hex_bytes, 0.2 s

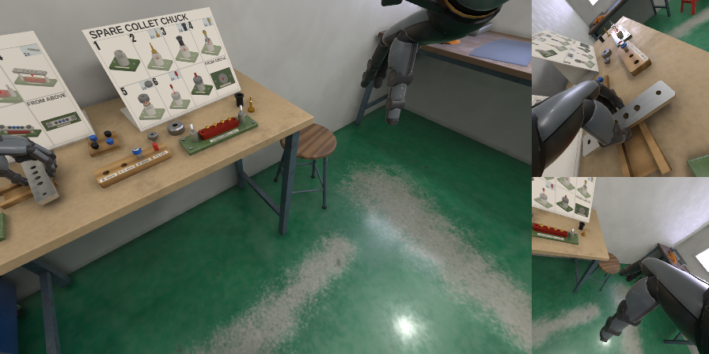R 190 185 356, 0 100 0, 7 0 100, 96, tips 17 -13 122, 29 106 123, 6 107 125, -18 107 121. L -578 425 406, -1 100 1, -71 0 -70, 34, tips 17 -21 123, 26 -72 124, 6 -72 124, -13 -40 60. Base. Camera 454, 0 73 69, 100 0 0

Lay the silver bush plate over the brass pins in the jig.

8008008008008008000008008008008008008008008008008008008008197B16738017FF6E1CC08008008008008008008008008008008008008047FF803
